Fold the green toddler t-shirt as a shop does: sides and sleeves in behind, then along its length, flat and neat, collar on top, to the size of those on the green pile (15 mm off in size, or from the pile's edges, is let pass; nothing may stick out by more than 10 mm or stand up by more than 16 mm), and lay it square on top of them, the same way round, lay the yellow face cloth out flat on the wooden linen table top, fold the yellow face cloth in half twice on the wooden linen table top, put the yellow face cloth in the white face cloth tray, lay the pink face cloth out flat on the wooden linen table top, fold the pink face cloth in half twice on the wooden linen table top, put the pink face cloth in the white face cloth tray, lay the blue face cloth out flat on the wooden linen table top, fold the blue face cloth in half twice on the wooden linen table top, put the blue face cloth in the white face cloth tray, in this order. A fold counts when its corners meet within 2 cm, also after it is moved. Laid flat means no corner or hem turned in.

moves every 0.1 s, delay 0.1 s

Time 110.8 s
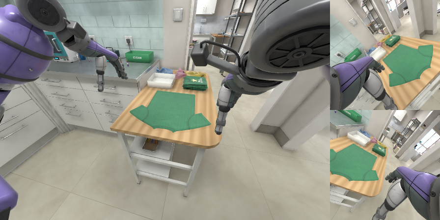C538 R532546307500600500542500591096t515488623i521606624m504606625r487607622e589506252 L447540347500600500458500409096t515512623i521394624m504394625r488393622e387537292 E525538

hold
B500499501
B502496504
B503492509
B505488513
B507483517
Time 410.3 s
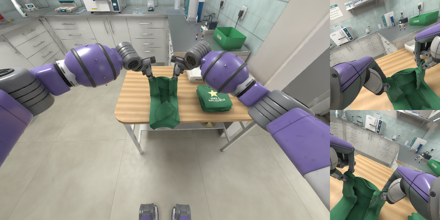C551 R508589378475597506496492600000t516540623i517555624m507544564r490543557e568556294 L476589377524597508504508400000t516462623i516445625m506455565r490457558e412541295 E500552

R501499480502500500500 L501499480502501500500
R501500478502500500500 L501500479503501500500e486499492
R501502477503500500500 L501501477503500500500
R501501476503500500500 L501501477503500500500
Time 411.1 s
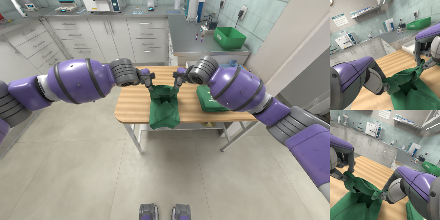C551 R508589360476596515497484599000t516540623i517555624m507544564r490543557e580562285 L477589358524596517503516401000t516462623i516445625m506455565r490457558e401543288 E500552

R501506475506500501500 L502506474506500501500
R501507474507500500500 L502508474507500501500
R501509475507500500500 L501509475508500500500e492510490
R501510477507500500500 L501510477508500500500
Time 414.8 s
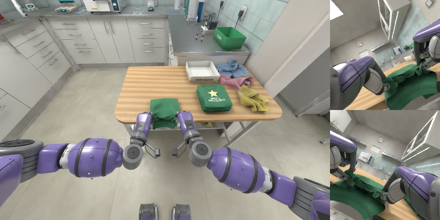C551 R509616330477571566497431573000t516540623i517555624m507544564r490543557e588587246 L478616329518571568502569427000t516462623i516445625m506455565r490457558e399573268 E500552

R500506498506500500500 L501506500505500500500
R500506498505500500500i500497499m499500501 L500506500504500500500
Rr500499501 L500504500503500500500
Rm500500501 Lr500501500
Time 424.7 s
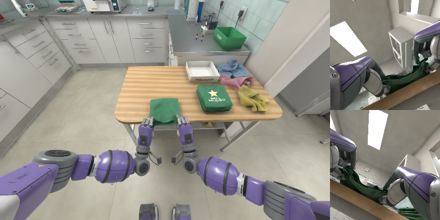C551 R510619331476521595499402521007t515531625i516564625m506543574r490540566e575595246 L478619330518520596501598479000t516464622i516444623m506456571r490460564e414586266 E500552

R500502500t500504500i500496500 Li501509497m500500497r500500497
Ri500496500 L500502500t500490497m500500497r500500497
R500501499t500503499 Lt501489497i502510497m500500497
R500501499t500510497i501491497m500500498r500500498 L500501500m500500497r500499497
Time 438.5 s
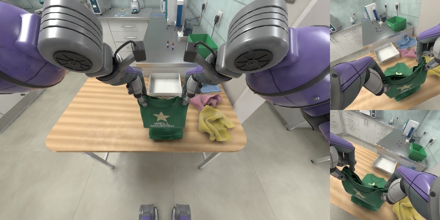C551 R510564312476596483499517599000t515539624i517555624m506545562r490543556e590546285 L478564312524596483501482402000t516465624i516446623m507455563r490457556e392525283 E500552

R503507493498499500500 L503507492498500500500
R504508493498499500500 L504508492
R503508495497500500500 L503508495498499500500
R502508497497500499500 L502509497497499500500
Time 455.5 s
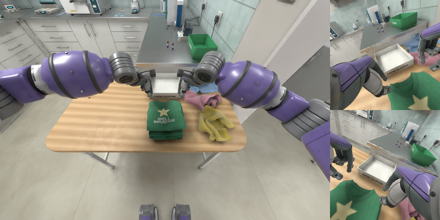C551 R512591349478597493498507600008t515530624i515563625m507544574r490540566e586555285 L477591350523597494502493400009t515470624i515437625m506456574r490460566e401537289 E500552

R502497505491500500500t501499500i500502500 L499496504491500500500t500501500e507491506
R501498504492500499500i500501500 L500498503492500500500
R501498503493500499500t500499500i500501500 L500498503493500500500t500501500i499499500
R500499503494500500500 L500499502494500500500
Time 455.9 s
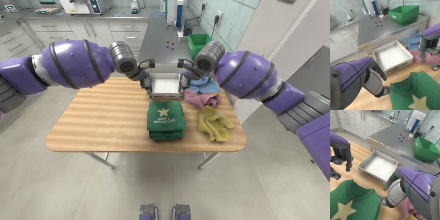C551 R513590351478595479498521598010t515529624i515565625m507544574r490540566e582552289 L477590351523595481502480402010t515471624i515436625m506456574r490460566e404534292 E500552

R501500502496500500500 L500499501496500500500i500499500
hold
hold
hold
B495500500
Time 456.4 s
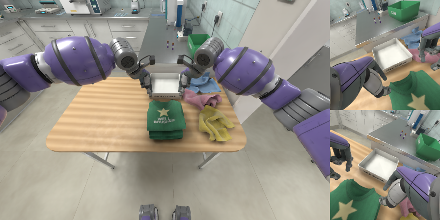C551 R513590351478595476498524597010t515529624i515565625m507544574r490540566e581552290 L477590351523595477502476403011t515471624i515435625m506456574r490460566e405534293 E500552

B483500500
B467500500
B456500500
B456500500
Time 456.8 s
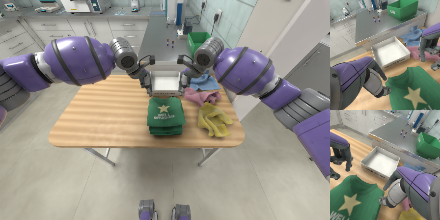C552 R513590351478594475498525597010t515529624i515565625m507544574r490540566e581552291 L477590351523595477502476403011t515471624i515435625m506456574r490460566e405533294 E500552

B467500500
B483500500
hold
hold
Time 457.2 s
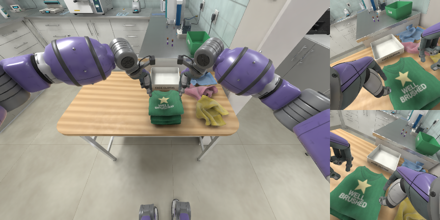C551 R513589351478595476498524597010t515529624i515565625m507544574r490540566e581552291 L477589351523595478502477403011t515471624i515435625m506456574r490460566e405534294 E500552

hold
hold
L500499499
hold
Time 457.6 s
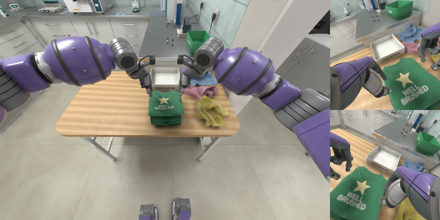C551 R513590351478595476498524597010t515529624i515565625m507544574r490540566e581552290 L477590351523595477502476403011t515471624i515435625m506456574r490460566e405534293 E500552

hold
hold
hold
R500500495504500500500t500499500i500501500 L500500495504500500500t501501500i500499500
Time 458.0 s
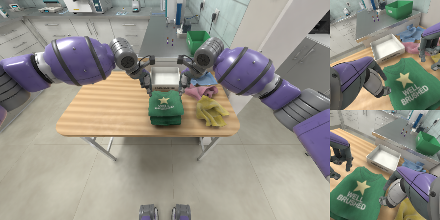C551 R513590351478595476498524597010t515529624i515565625m507544574r490540566e581552290 L477590351523595477502476403011t515471624i515435625m506456574r490460566e405534293 E500552

R500500491507500500500t500498500i500502500 L500500491507500500500i500498500
R500501486510500500500 L500501486510500501500t500501500
R500501484512501500500t500498500i500502500 L500501484512500501500t500502500
R500502482514501500500 L500502482514501500500
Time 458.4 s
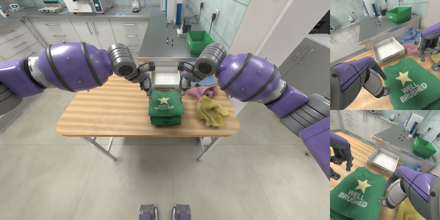C551 R513590347478597489499511599013t515527624i515567625m507544574r490540566e586554285 L477590347522597490502489401013t515473624i515434625m506456574r490460566e400535290 E500552

R500502481515500500500t500498500i499502500 L500502481515501500500t500502500i500498500
R500503481516500499500 L500503480516500501500
R500505481517500499500t500498500i500502500 L500505480517500501500t500502500i499497500
R499506481518500500500 L500506480518501501500e491514489
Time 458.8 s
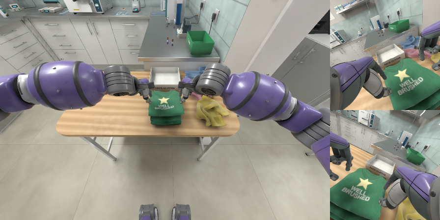C551 R513591341479597508499491600016t515525624i515568625m507544574r490540566e591557280 L476591340521597509502509400015t515474624i516432625m506456574r490460566e396538286 E500552

R499506481518501500500t500498500i500502500 L501506481518501500500t500502500e493515490
R500507482518501500500 L501506482518500500500i500499500
R500508483518500500500e507514479 L500508483518500500500t500502500i500499500
R500509485518500500500i500501500e506514479 L500509484518500501500
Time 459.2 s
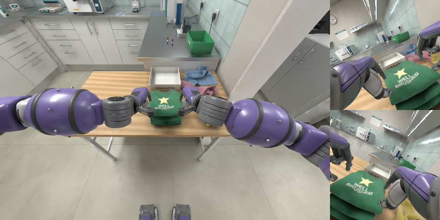C551 R513593333479591536499463593019t515523624i515570625m507544574r490540566e595565269 L477593333521591536501537407019t515476624i515430625m506456574r490460566e393547280 E500552

R500511486518500500500t500499500i500501500 L500512485518500501500i500499500
R500514487517500500500 L501514487517500500500t500501500i500499500
R500515489516500500500t501498500i500501500 L501515488516500500500t500501500i500499500
R500515491515500500500 L500515490515500500500i500499500
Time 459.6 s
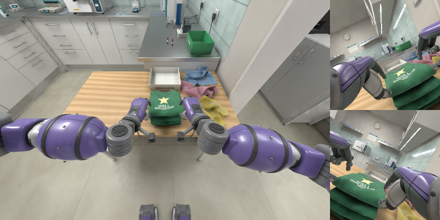C551 R513598329479580556499442582020t515522624i515571625m507544574r490540566e596572260 L477598328520580557501558418020t515478624i515429625m506456574r490460566e393557276 E500552

R500515492514500500500i500501500 L500515491514500500500t500501500i500499500
R500513493512500500500 L500513493512500500500
R500512494509500500500 L501511494509500500500e505511497
R500506497505500500500 L500506497505500500500
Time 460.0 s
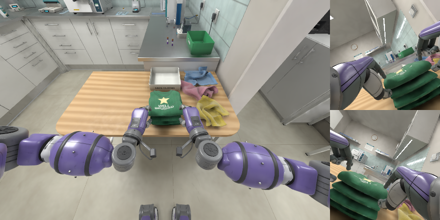C551 R513603326479569569499429571021t515521624i515572625m507544574r490540566e595577254 L477603325520569569501571429021t515478624i515428625m506456574r490460566e395564273 E500552

hold
hold
hold
hold
R500500501503500500500i500499500 L501500501503500500500
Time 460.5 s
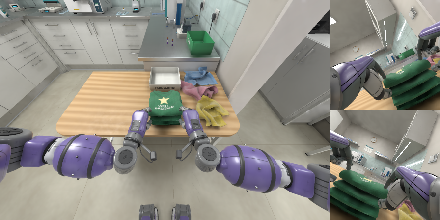C551 R513604326479568570499428570021t515521624i515572625m507544574r490540566e595578253 L477604325520568570501572430022t515478624i515428625m506456574r490460566e396564273 E500552

R500501502506500500500t500501500 L501501501506500500500t501499500
R500502503508500500500t500504500i500496499r500500499 L500502502508500500500t501495499i501504499m500500499r500500499
R500502504509500500500t500501500i500498500r500501500e497504501 L499502503509500500500t500498500i500502500m499500500r500501500
R500502504510500501500t500502500i500497500r500501500 L500502504510500500500t500497500i500503500m499500500r500500499
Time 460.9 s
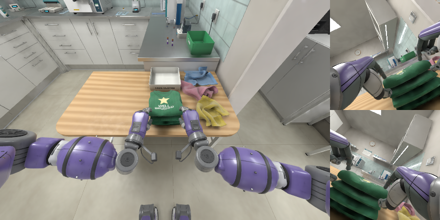C551 R513604327479562576499423563018t515523624i515570625m507544574r490540566e594579253 L477604326520562576501577437018t515476624i516430625m506456574r490460566e397566272 E500552

R500501504511500501500t500506499i501493499m500500498r500500498 L501502503511501500500t500493499i500507499m500500498r500500498
R500501504511500500500t500499500i500499500m499500501r500499500 L501502503511501500500t500501500i499500500m500500501r500500501
R500502505511500500500t500504499i500496499m499500500r500500499 L500502504511500500500t500496499i500504499m501500500r500500501e508505502
R500502505510501500500t500508498i500492498m500500497r500500497 L499501504510499500500t501493499i501507499m500500497r500499498
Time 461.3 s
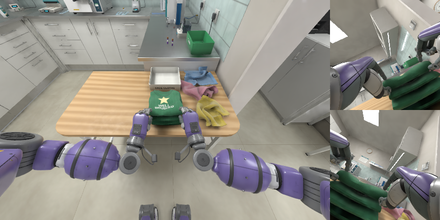C551 R513604329479548585500413549014t515526624i516566625m506544574r490540565e592581253 L477604328521548585500587451013t515473624i515433625m506457574r490460566e399570272 E500552

R500502505510501500500t500498501i500501501m500500501r500500501 L500502504510500500500t500501500i500500501m500500501r500499500
R500502504508500500500t500501500i500499500m500500501r500500501 L500503503508500500500t500497500i500503500m500500501r500500499
R500501503507500500500t500505499i501495499m500500499r500501499 L501501502507500500500t499505501i499496501r500501502
R500500502504500500500t499498501i499503501m500500501r500500501 Lm500500501
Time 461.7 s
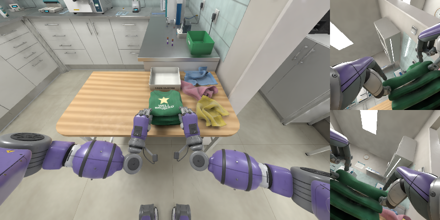C551 R513604331479539590500408539010t515528623i516564625m506543573r490540565e590583253 L477605329521538590500592461009t516470623i516436625m506457573r490459565e402572273 E500552

R500500500i499505501
Lt500503501
Rt500498500
Lt500503501
hold
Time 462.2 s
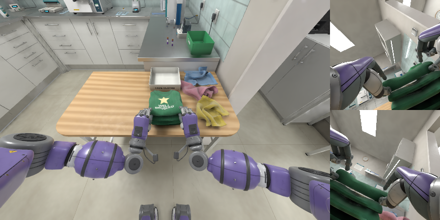C551 R513604331479536591500407537013t515527624i515567625m506543574r490540566e589584253 L477604329521536591500593463013t515473624i515433625m506457574r490460566e403572273 E500552

hold
Lt500503500
Rt501499501
Rt501501500i500499500 Lt499500500
Rt500503499i500497499 L500501500t500495499i500505499m500500499r500500499
R500501500t500508498i501492498m500500497r500500497 Lt501491498i501508498m500500497r500500497
Rt500510498i501490498 L500501500t501489497i501510497
R500501500t500500501i500500501m500500501r500500501 L500501500t500491498i501508498m500500497r500500497
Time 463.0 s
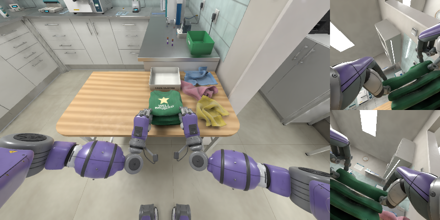C551 R513604331479536591500407537006t515531623i516562624m506543573r490540564e589584253 L477605329521537591500593463005t516467623i516439624m506457572r490460564e403573273 E500552

Rt500498501i500502501m500500502r500500502 Lt500494499m500500497r500500497
Rt500503499i500497499m500500499r500501500 Lm500500497
Rt501507498i501493498m500500497r500500497 Lm500500497r500500497
Rm500500497r500500497 Lt501496499m500500497r500499497
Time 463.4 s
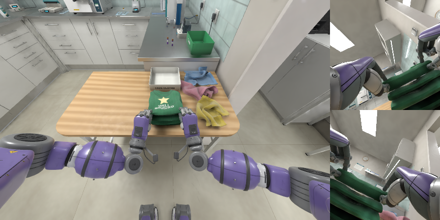C551 R513605331479536591500407537002t515534623i516559624m506543572r490541565e589584253 L477605329521537591500593463000t515464623i516443623m507457569r490460561e403573273 E500552

Rt500505499i500495499m500500497r500500497 Li500504499m500500497
R500501500t500505499i500495499m500500497r500500497 L500501500t501495499m500500497r500499498
R500501499t500505499m500500497 Lt501494499i501505499r500499498
R500501499t500506499i501494498m500500497r500500497 L500501499t501493498i501506498m500499498
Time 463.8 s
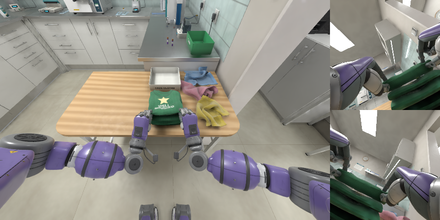C551 R513605331479536591500407537000t516537622i516556624m507543568r490541561e589584253 L477605329521537591500593463000t515463623i516443624m507457565r490459558e403573273 E500552

Rm500500497 Lr500499499
R500501500m500500497r500501497 Li501506498r500499499
Rt501506498m500500497 Lm500499499
Ri501493498m500501498 Lt502493498
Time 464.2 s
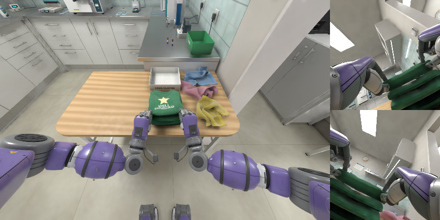C551 R513605331479536591500407537000t515538623i516556624m507544565r490541557e589584253 L477605329521536591500593463000t514463623i516443624m507455563r490458556e403573272 E500552

Rr500501499 L500501500
R500501500m500501499
Rt500507498r500502499 L500501500
R500501499
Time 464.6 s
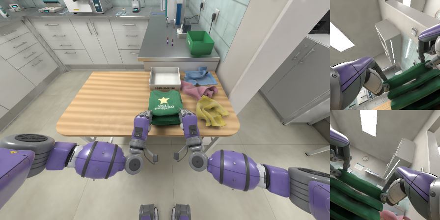C551 R513605331479536591500407537000t516538623i516556624m507545563r490543556e589584253 L477606329521536591500593463000t515463623i517443624m507455563r490457556e403573272 E500552

L500501499
Ri501492498
R500501500
hold
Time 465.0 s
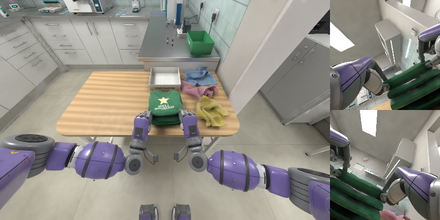C551 R513606331479536591500407537000t515538623i516556625m507545563r490544555e589584253 L477606329521537591500593463000t515463623i517443624m507455563r490457556e403573272 E500552

Rt501508498i502491497 L500501500
hold
hold
Rt500509497
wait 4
R500500498 L500500499
R500500496 L500500497
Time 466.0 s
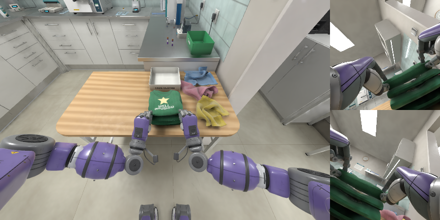C551 R513606331479536591500407537000t516538623i517556625m507545563r490544555e588584253 L477606329521537591500593463000t515463623i517443624m507455563r490457556e403573272 E500552

R500500495 L500500496
R500500495 L500500497
R500500495 L500500497
R500500495 L500500497
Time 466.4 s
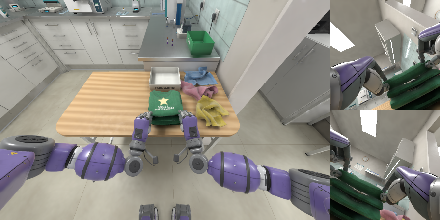C551 R513606329479536591500407537000t516538623i517556625m507545563r490544555e589584252 L477606328521537591500593463000t515463623i517443624m507455563r490457556e403574272 E500552

R500500495 L500500497
R500500496 L500500497
R500500497
hold
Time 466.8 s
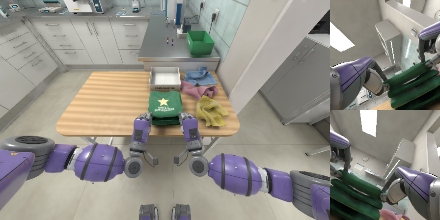C551 R513606327479536591500407537000t516538623i517556625m507545563r490544555e589584251 L477606326521537591500593463000t515463623i517443624m507455563r490457556e403574271 E500552

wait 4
Rt500508498i500492497m500500501r500499501 Lt501494499i500505499
Rt500503499i500497499m500500504r500498504 L500499500t501496499i500504499
Rt499497500i499503500m500499509r500498507
Rt500495501i500505501m499499509r500500507 Lt501497499i500503499m500500501r500500501
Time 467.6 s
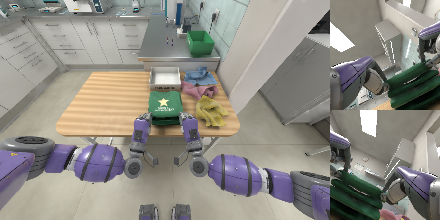C551 R513606327479536591500407537000t515538624i516556625m507545564r490542557e589584251 L477606326521537591500593463000t514463623i516443624m507455563r490457556e403574271 E500552

Rt500495501i499504501r500499506 Lt501499500i500501500m500501502r500500502
Rm500500503r500499504 Li500500501m500501504r500501503
Rt500497500i499503500m500500502 Lt501500500m500501503r500501503
R500499501 L500499500t501502500i500498500m500501505r500501504
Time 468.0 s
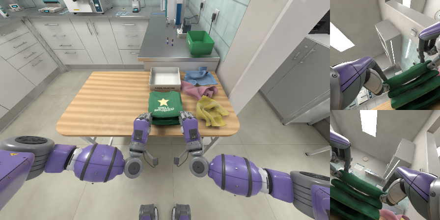C551 R513606327479536591500407537004t515533624i515561626m506543573r490541565e589584251 L477606326521537591500593463000t514464624i516442625m507456565r490458558e403574271 E500552

Lt500505501i499496500m499500504r500501506
Rt500498500i500501500 Li499496500m499500504r500501506
Lt500503500m500500502
Lt501503500m500500502
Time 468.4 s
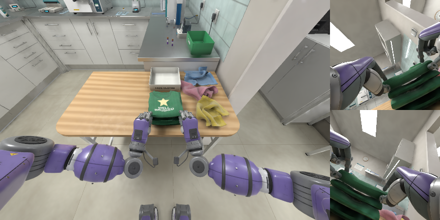C551 R513605327479536591500407537007t515531624i515563626m506544574r490541566e589584251 L477606326521536591500593463005t515467624i515438625m506456570r490459564e402574271 E500552

Rt500496501i500502500 Lt501506500i500497500m500500502
Lm500500502
R500500500t500495501 Lt500507501m500500502
Lm500500502
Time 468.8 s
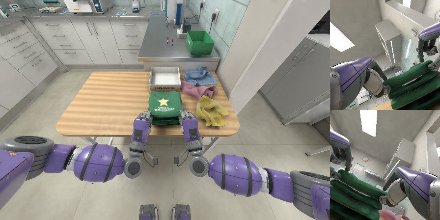C551 R513605327479536591500407537009t515530624i516564626m506544574r490541566e589584251 L477605326521536591500593463008t516469623i515435625m506456573r490459566e402574271 E500552

Rt500493500i500503500 L500500501t500509501i500497500
R500500500t500493500 Lt500510501
Rt500493500 Lt499510501
Lt499509501
Rt499494501i499501500 L500501499t499510501
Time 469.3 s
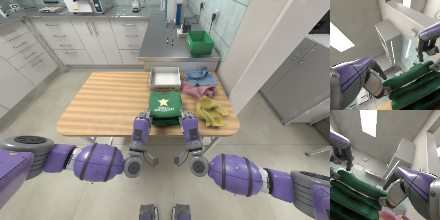C551 R513605327479536591500407537014t515526624i516567626m506544574r490541566e589584251 L477605327521536591500593463013t516472624i516433625m506456575r490459566e402574271 E500552

R500500499
R499500498t499494501i499501500 L500501498t499510501i499499500
R500501498i500501500 L500502498
R500499496t500497500i500502500 L500501495
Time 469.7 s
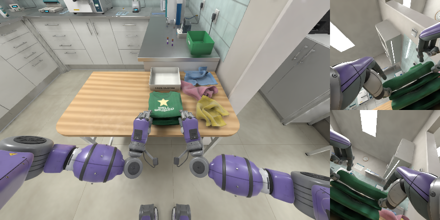C551 R513605326479537591500407537019t514521625i515567626m506544574r490541566e589584250 L477605326521536591500593463016t515476624i515432625m506456575r490459566e402574271 E500552

R500498492t500501500 L500500492i500499500e500500500
R500497489t501503500 L500499489t499507501e499500500
R500497488t501504500 L501498488t500498500
R500498488e503498498 L500498488t501493499i500503499m500500499
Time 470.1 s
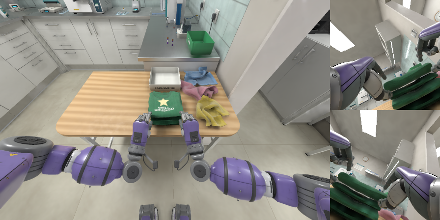C551 R513604323479537591500407537019t515522625i515569626m506544574r490541566e590584249 L477604322521537591500593463024t514483625i515432625m506456575r490459566e402574271 E500552

R500498488 L500497488t501495500i500499500m500500499
R500498491 L500498490t500496500i500501500
Lt501494499i501505499m500500499r500500499
Lt500499500i500499500m500500501r500500501
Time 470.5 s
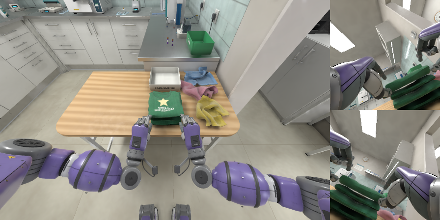C551 R513603319479536591500407537017t515524625i515569626m506544574r490541566e591584248 L477604318521537591500593463017t515477625i515433625m506456574r490459566e401574269 E500552

Lm500500501
Lr500500501
hold
R501498500499500500500t500499500i500501500 L500498501499500500500t500501500i500498500
R501495501496500500500 L499495501496500500500
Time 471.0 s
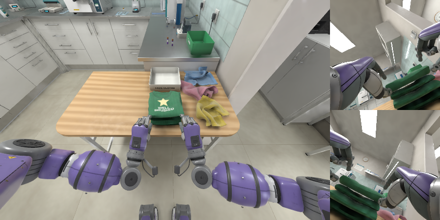C551 R513604319479536591500407537017t515524625i515569626m506544574r490541566e592584248 L477604318521537591500593463017t515476625i515431625m506456574r490460566e401574269 E500552

R502492502493500500500t500498500i500503500 L498492502493500500500t500502500i500497500
R502490502491500500500 L497490502491500500500
R503489503490500500500t500497500i500503500 L497488504490500500500t500503500i499497500
R504487505489500500500 L497487505489500500500
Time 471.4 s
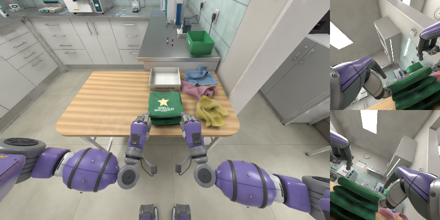C551 R513601319479544587500411545020t515523625i515571626m506544574r490541566e594581247 L477601319520544587500589455020t515477624i516429625m506456574r490459566e398572269 E500552

R504487506487500500500t500496500i500503500 L497487507488500500500t500504500i500497500e489483505
R504487507486500500500 L496487507486500500500e489481505
R503491507486499500500t500496500i500504500 L496490508486500500500t500504500i500496500e490481504
R503492509485500500500 L495492509485500500500
